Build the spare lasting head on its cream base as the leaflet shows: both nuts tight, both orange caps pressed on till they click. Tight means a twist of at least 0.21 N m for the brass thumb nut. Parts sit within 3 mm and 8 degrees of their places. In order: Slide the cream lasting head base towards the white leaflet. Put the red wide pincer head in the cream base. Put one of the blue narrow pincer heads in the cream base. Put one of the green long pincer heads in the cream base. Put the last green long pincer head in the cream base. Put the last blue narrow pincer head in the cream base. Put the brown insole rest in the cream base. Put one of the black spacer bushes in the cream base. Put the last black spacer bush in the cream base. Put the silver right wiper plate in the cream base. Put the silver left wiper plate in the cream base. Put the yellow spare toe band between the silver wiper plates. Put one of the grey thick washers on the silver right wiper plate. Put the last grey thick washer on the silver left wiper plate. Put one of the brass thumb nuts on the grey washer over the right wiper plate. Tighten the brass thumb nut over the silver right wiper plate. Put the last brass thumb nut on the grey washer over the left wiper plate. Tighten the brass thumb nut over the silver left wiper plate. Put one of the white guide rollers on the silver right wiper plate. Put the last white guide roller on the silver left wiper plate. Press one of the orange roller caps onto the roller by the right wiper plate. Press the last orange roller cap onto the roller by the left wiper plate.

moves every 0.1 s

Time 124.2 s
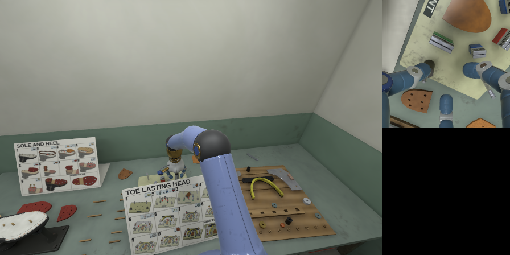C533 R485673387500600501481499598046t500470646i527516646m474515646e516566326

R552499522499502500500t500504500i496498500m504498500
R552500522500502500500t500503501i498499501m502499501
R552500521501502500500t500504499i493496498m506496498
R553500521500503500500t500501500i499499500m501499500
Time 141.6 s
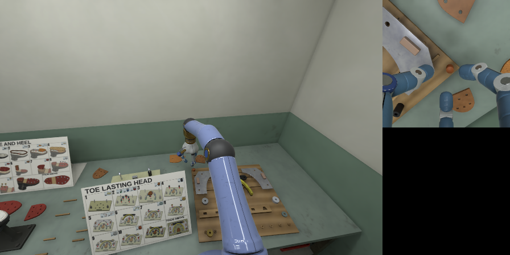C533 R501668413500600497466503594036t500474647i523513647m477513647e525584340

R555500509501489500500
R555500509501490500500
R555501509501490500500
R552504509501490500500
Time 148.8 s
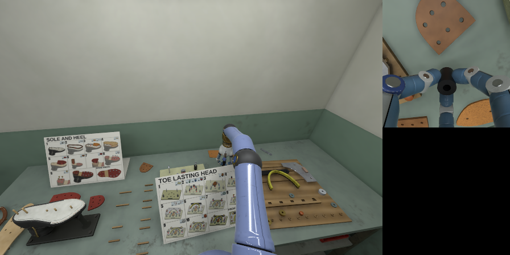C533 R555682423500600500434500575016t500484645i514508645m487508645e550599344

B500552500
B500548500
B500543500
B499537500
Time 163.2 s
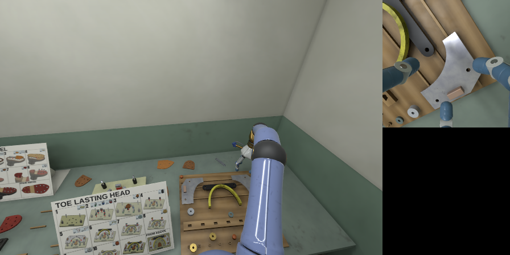C533 R577669402483598491586519547073t500455647i538522647m462522647e560582335

R547508489498522503500
R542512490498519503500
R538518491499517503500
R531524493500514502500
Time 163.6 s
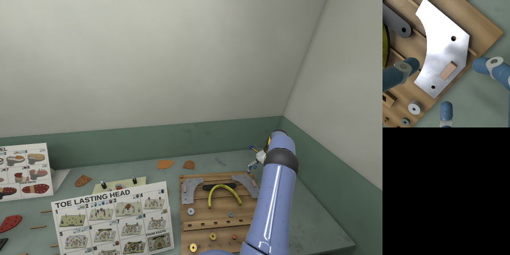C533 R596675397475597496595525517073t500455647i538522647m462522647e570589333

R523527495500511501500
R513526497500506501500
R506521498500503500500
R502512499
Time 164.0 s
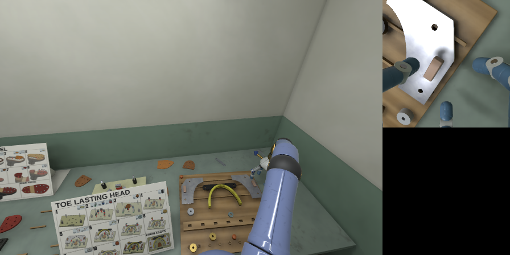C533 R601684396474596497596526510073t500455647i538522647m462522647e575596334

R500504500
hold
hold
R497509498
R495518496500501500500
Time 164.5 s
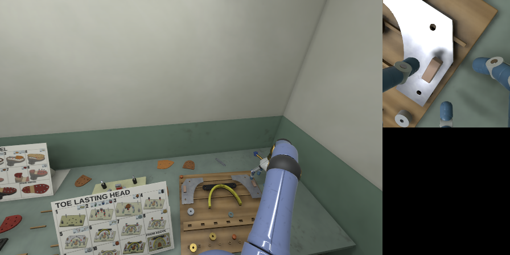C533 R601687396474597497596526509073t500455647i538522647m462522647e575596334

R496522497
R498519499
R499512500
R500504500
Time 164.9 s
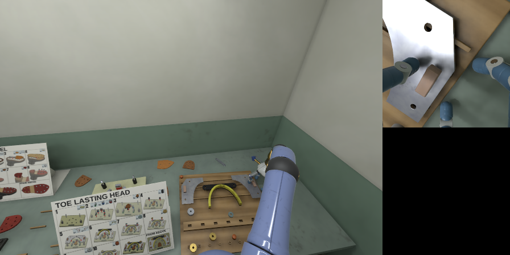C533 R600694395474597497596526509073t500455647i538522647m462522647e575599335

hold
Rt500503500i497499500m502498500
Rt500509500i493496500m507495500
Rt500512500i489494500m510494500
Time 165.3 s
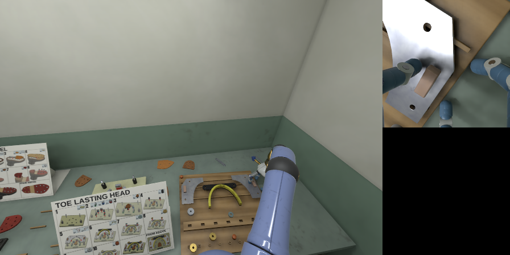C533 R600694395474597498596526509064t500461647i535520647m465520647e575599335

Rt500512500i489494500m511494500
Rt500513500i489494500m511494500
Rt500500499i489492499m512492499
Ri488491499m512491499
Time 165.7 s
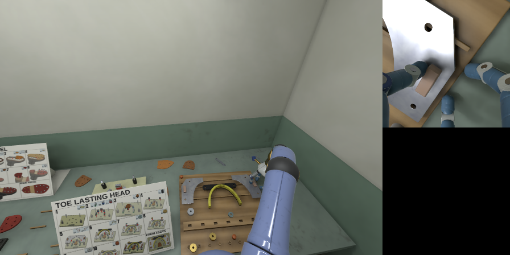C533 R600694395474597498596526509050t500465648i526518648m474518648e575599335

Ri487490499m513490499
Ri488490498m513490498
Rt500507499i493493496m507493496
Rt500518495i482486488m519486488
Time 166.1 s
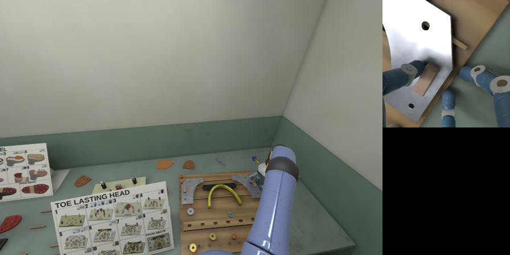C533 R600694395475597498596525508043t500463647i520516648m480516648e575599335

Rt500530488i469478475m531478475
Rt500537482i463474467m536473467
Rt500531484i475481476m525481476
Rt500532484i476479477m524479477
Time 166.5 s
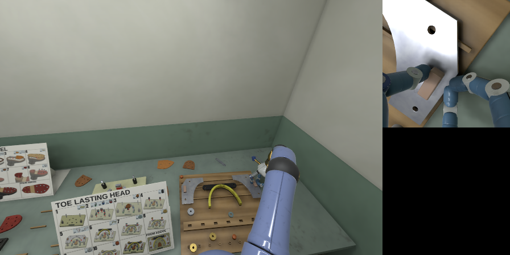C533 R599694395473596498596527509019t500471644i506510641m494510641e576599335

hold
hold
hold
Rt500532484i475479475m524479475
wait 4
R501490500
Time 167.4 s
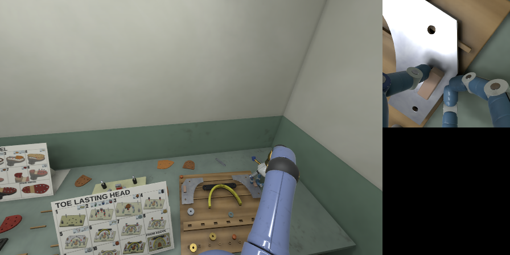C533 R600694395473596498596527509018t500471644i505510641m495510641e576599335

R499479500
R490465500
R480457499
R466458498500499501500
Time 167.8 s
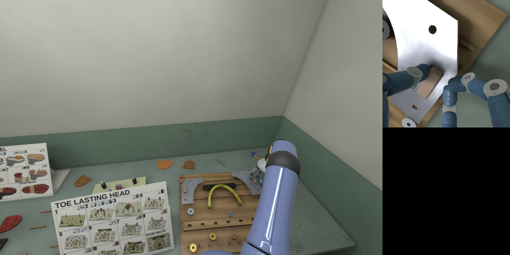C533 R596683395475597498596525509017t500471645i504509640m494509641e572589333

R455466497t500533483i477480477m525480476
R448478497499499502500
R446486497499499502500
R444492497499498502500
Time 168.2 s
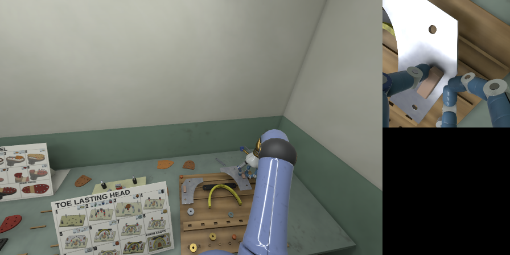C533 R576674394475597498596525510017t500471646i504509640m494509641e561575330

R444495496e479483495
R443497496500499502500
R444498496500499502500
R444498497
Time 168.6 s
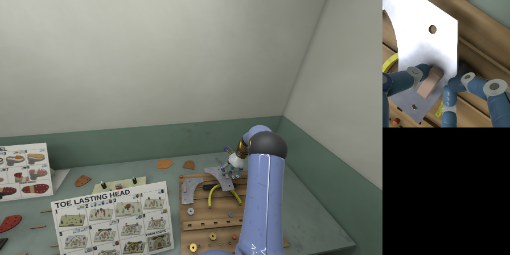C533 R555673392474597497596526512017t500471646i504509640m494509641e551568328

R444498497499499502500
R445497497
R444497496500498502500
R444497496
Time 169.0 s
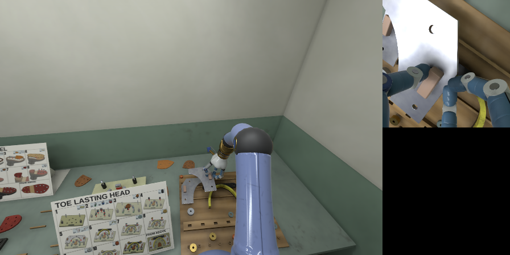C533 R532673391473596497596527513017t500471646i504509640m494509641e540565327

R444497496
R445498496499499502500
R445498497
R445498497499499502500
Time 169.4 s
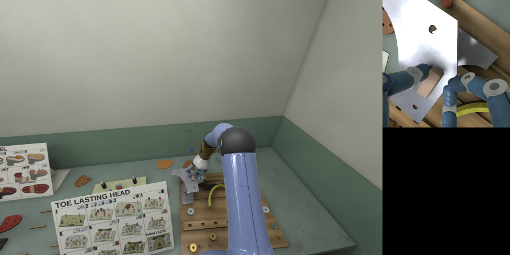C533 R506673390473596496595528514017t500471646i504509640m495509641e530564327

R444497496500499502500
R444497497500498502500
R445497497
R445498497
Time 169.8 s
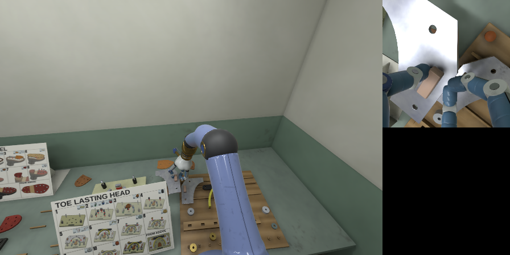C533 R482673389472596495594529516017t500471646i504509640m495509641e519567327

R444498496500499502500
R444497497
R446498497500499502500
R449498497
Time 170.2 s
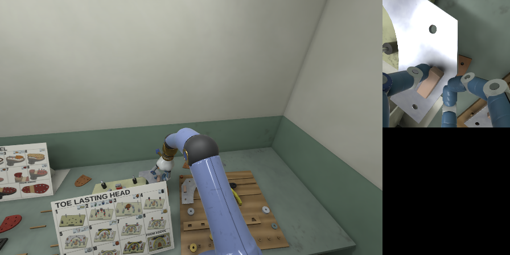C533 R459673387472596494594529517017t500471646i504508640m495509641e507572327

R449498497501499502500
R453499497500499502500
R457500497500499502500
R466502498
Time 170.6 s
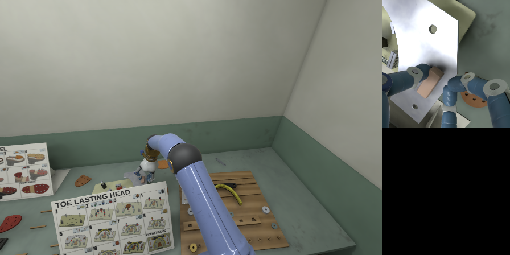C533 R439674386471595494594530519017t500471646i504508640m495509641e496579327

R475502499
R488501500
hold
R501497500
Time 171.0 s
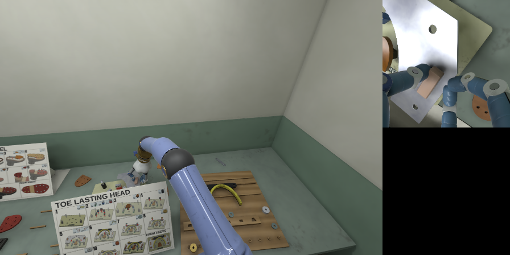C533 R432675386471595494594530519017t500471646i504508640m495509641e492584327

R501497500500499502500
hold
hold
hold
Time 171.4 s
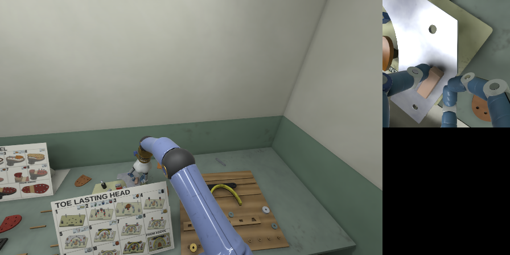C533 R432675386470595494593531520017t500471646i504508640m495509641e493583327

R502498501499500503500
R503499503498500504500
R503499504497499504500
R502500504497499504500
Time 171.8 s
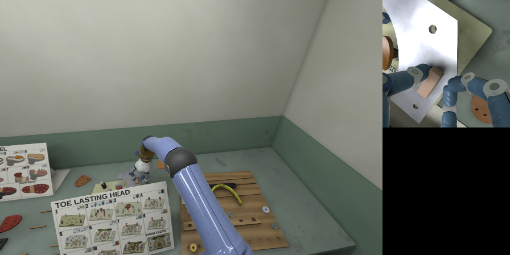C533 R433675387467594492592534519017t500471646i504508640m495509641e494585329

R501501503
R502502501
R501503500
R501503500
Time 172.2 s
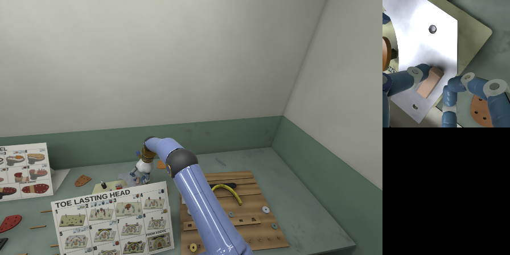C533 R433678388466593490591536519017t500471646i504508640m495509641e495587330

R500503500
R501503500
R501504500
R501497500
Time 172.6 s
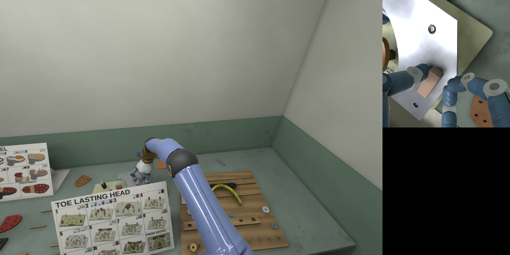C533 R433679388465593491591537519017t500471646i504508640m494509641e495587331

hold
hold
hold
hold
hold
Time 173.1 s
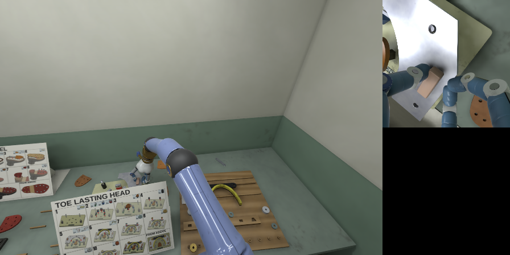C533 R433678388465593490591536519017t500471646i504508640m495509641e495587331

R500494499
R500491499
R500490499499500501500
R500491500
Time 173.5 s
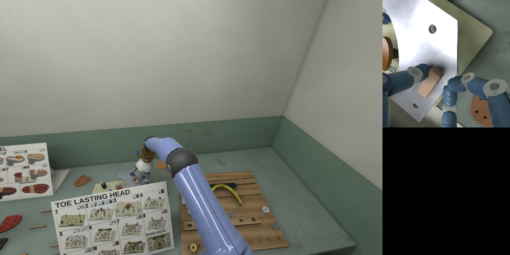C533 R433676387466593490591536519017t500471646i504508640m495509641e495586330

R500494500499499501500
hold
hold
hold
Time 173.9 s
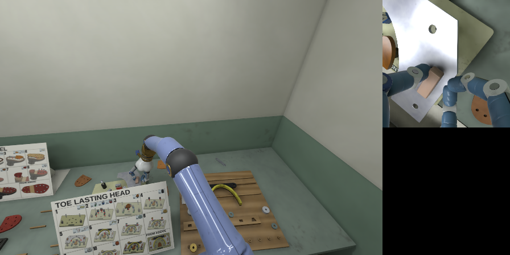C533 R433675387466593489591536520017t500471646i504508640m495509641e495586330

R500498500499500501500
R500500499
R500502499
R501502500499500501500
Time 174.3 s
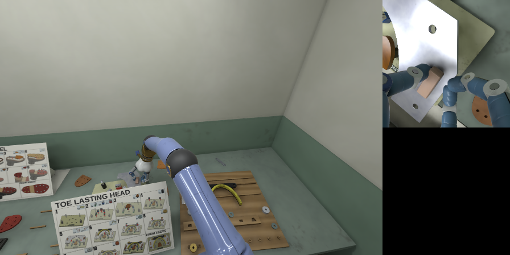C533 R433676387466593488591536519017t500471646i504508640m495509641e495587331

R501502500
R501503500
R500503500
R500503500
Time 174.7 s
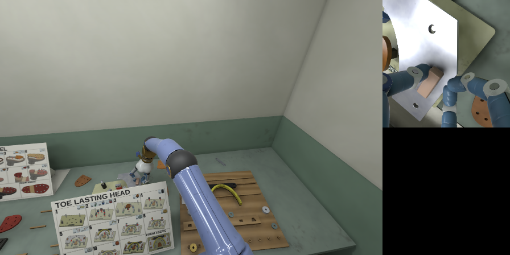C533 R433678387466593488591536519017t500471646i504508640m495509641e495589331

R501503500
R501502499
R501502500
R501503500
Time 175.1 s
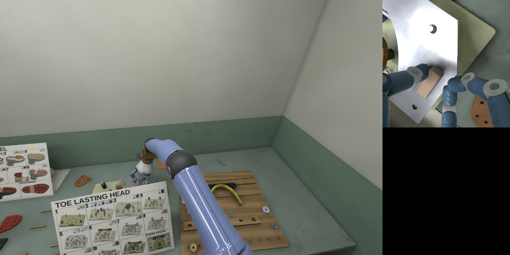C533 R433680387466593488591536519016t500471646i504508640m495508641e494590332

R501504499
R500503499
hold
R501500500
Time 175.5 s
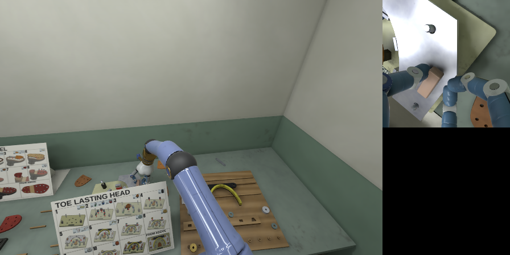C533 R432682387466593488591536519017t500471646i504508640m495509641e494591332

R501497500
hold
hold
hold
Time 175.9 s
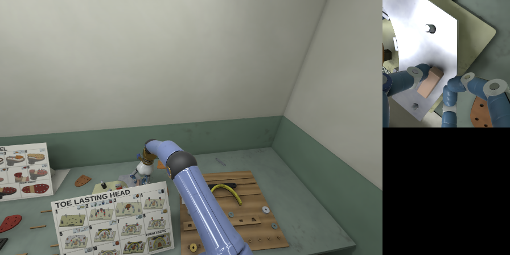C533 R433682387466593488591536519017t500471646i504508640m495509641e494591332

hold
hold
R500502499500501500500
R500507500
R501510500
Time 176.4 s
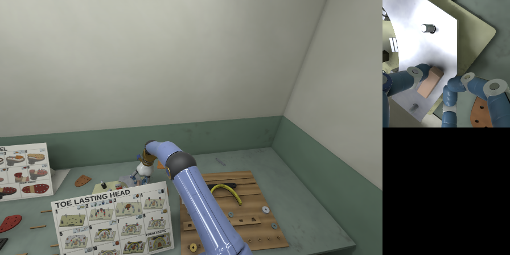C533 R433684387466593488592536519017t500471646i504508640m495509641e494591332

R501508500
R501502500
hold
hold
R500501500500500500500t500530485i480484482m521484481
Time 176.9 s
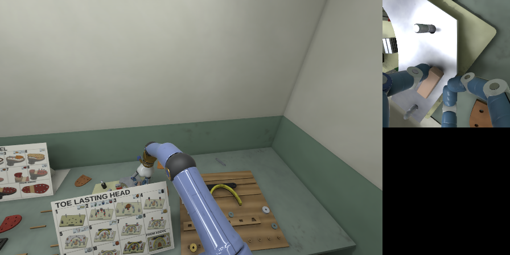C533 R433686387466593488592535519017t500471646i504508640m495509641e494593332

Rt500514494i498495497m503495496
Rt500495500i522509506m479509505
Rt500488501i531514506m470514505
Rt500486501i534516506m469514506
